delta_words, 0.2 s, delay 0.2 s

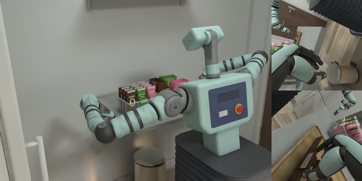R 357 645 1679, -14 97 22, -85 0 -53, 34, tips 13 8 104, 13 72 105, 5 37 62. L -156 680 1389, -2 93 36, -96 8 -27, 13, tips 12 -27 104, 21 -53 105, 5 -52 105. Base. Camera 701, -1 33 94, 100 2 0

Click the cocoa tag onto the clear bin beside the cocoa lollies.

R left 1 down 4 tipaway 0 close 9t500505500i500495500m500500500 L open 1t500500500i500500500m500500500 B500500500
